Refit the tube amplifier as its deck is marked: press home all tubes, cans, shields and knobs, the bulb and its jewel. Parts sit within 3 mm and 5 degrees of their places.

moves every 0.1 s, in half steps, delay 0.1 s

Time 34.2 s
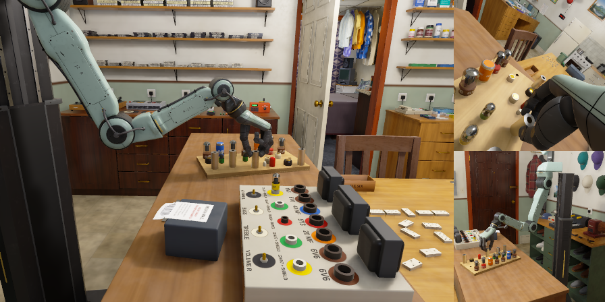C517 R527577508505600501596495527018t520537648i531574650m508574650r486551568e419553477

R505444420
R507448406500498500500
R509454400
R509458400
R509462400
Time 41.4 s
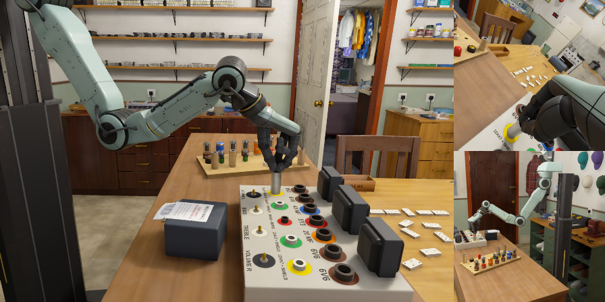C517 R533564434505600502595495530000t519548648i531559650m508560649r486551568e431546448

R500476500t500488501i500514500m500513501r500499507
R500468500r500499506
R500464498r500499505
R500474498
Ri500501500
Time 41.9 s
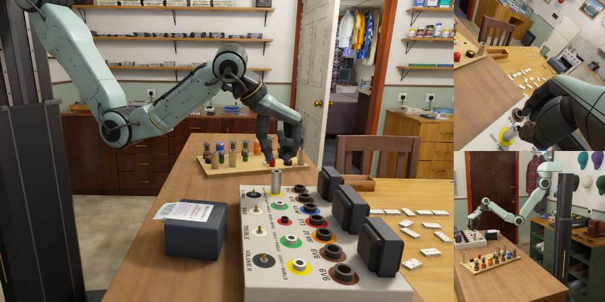C517 R533556434505600502595494530019t519537649i531575650m508576650r487549579e434544447

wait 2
R500500500
Rt500495501i500507502m500496497
Rt499480503i497523504m498483483
Rt500464501i493538501m499476461
Rt501459498i494539497m500484454
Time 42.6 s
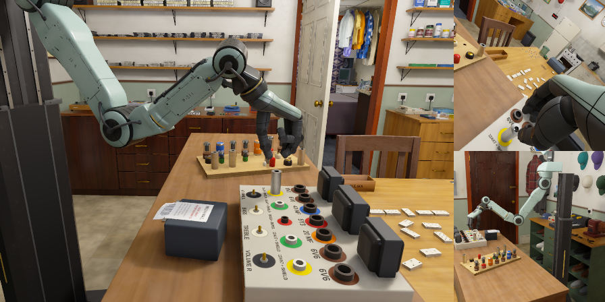C517 R533555434505600502595495530028t519530650i530586653m507568644r487548580e434543447

Rt501470496i493525495m501495461
Ri495511497
Rm501500491
hold
R500498502500502500500t500501500i499498500m500500499
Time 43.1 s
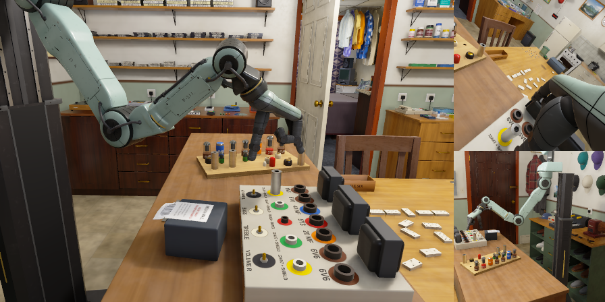C517 R533555434505600502595495530081t520488648i520624649m508552591r487548580e434543447

R501488516500510500500t500505501i499495501
R501482532500518500500t500508501i500493501
R502486550500526500500t500510501i500494500
R502496560500534500500t500510500i500496498
R502506566498536500500t500510500
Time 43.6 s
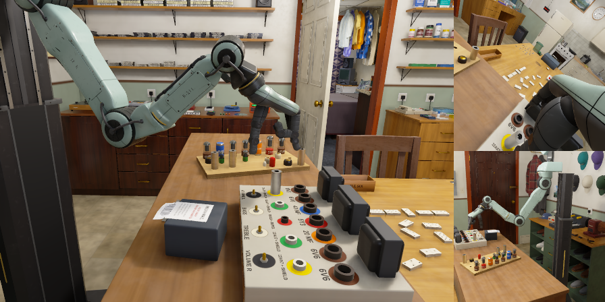C517 R534553441505600501598495517066t520496649i520610652m508552590r487548580e434545451

R502514570498536500500t500511500
R502518574500536500500t500509498i500497499
R505520576500536500500t500510492i500493500
R503524578500536500500t501511485i500490495
R503526578500536500500t502510483i500490490
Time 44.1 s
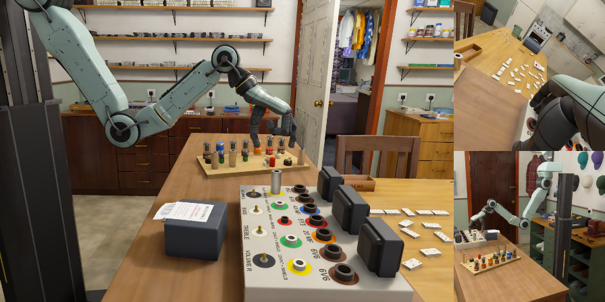C517 R534556460505600499598495482047t520513646i520606650m508552590r487548580e430549465

R503526578500536500500i501491485
R505528580500534500500t501506494i502491486
R505530580500534500500t500507498i502491491
R503532578500536500500t500506499i502491496
R503534576500536500500t500507500i501494499
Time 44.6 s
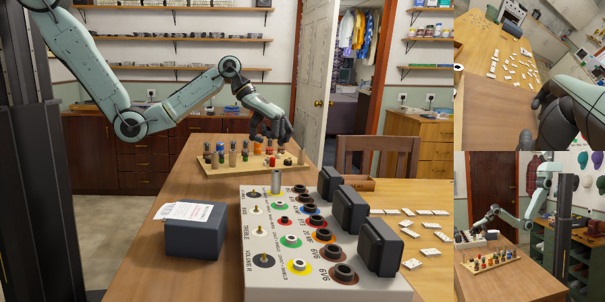C517 R535564482505600497586495450025t522526629i522588631m508552590r487548580e430548479

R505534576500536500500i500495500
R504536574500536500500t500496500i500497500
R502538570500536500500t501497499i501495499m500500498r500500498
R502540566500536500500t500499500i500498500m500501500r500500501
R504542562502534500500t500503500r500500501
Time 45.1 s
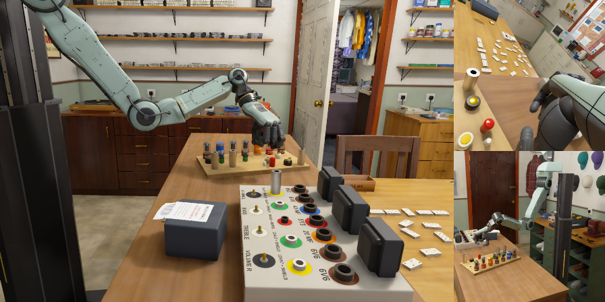C517 R536574502503600495564494423018t522528629i523580630m508552589r487548579e435542492

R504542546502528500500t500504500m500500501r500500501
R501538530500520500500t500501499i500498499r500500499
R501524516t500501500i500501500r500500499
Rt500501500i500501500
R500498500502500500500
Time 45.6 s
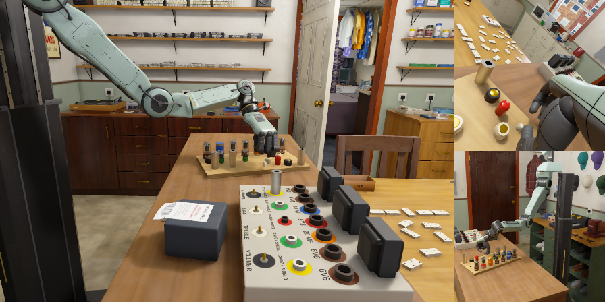C517 R537584514502600495545494411014t522532628i523578630m508552589r487548579e442534501

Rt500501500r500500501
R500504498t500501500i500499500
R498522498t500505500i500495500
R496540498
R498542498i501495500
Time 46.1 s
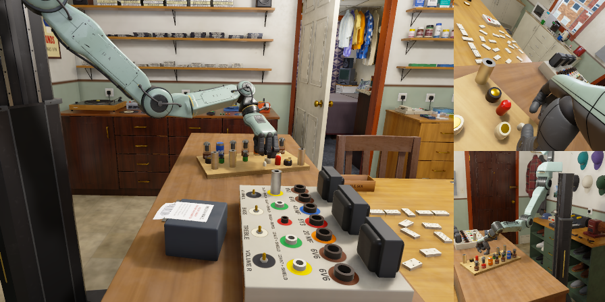C517 R536586514502600495545495411012t522534629i523578630m508552589r487548580e442534501

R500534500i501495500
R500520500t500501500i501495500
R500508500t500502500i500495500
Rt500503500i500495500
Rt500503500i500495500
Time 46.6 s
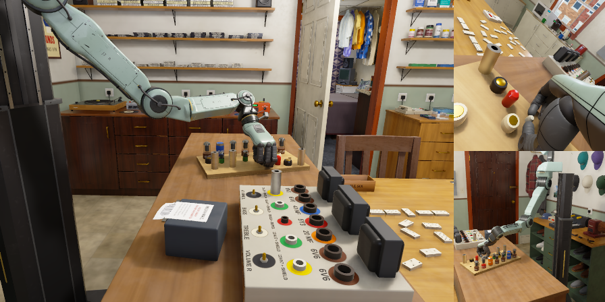C517 R536594514502600495545495411003t522539628i524570631m508552589r487548580e442534501

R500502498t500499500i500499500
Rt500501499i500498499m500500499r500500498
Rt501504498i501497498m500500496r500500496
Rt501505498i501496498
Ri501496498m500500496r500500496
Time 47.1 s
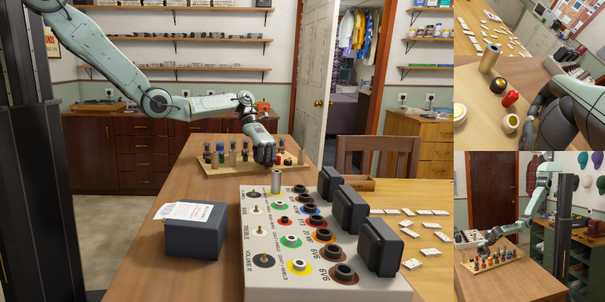C517 R536594513502600495545495411001t522539628i525568630m508552588r487548578e442534501

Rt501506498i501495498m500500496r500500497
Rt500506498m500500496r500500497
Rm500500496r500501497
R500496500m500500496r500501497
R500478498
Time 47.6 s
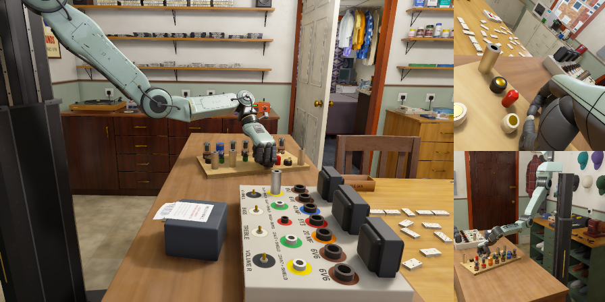C517 R536594513502600495545495411000t522541628i525567630m508552581r487549573e442534501

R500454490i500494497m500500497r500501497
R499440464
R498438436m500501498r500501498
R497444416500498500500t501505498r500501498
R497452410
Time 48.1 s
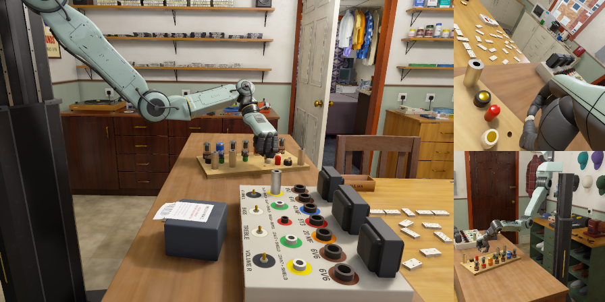C517 R536582506503600496545495411000t522541628i525567630m508553577r487550569e440537497

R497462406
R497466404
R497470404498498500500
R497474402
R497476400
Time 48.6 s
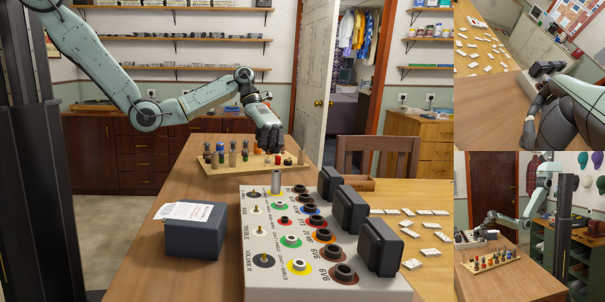C517 R535571480503600496546495412001t522541628i525567630m508553576r486551567e437543485

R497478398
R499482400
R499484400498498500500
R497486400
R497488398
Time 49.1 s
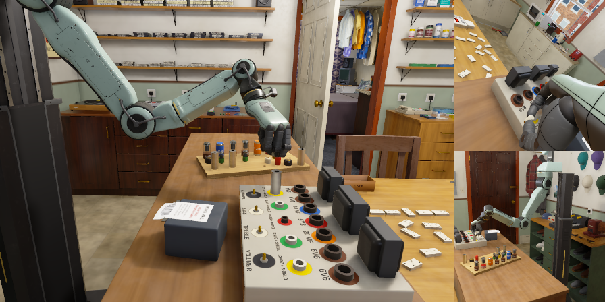C517 R535565452503600496547495412001t522541628i525567630m508553576r486551567e436545473

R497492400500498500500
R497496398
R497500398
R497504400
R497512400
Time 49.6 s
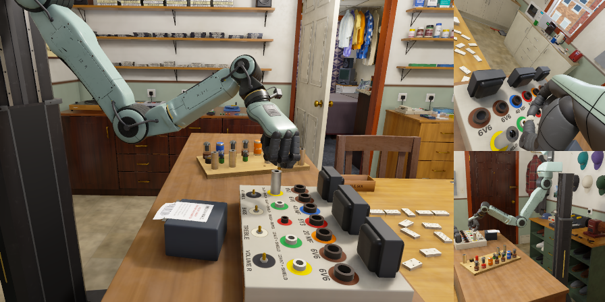C517 R534564424502600496549495413001t522541628i525567630m508553576r486551567e437544461

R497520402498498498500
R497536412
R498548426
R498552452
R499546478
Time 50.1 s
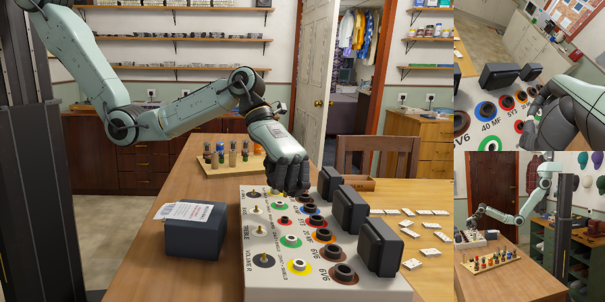C517 R533571399502600496549495413001t522541628i525567630m508553576r486551567e435544450

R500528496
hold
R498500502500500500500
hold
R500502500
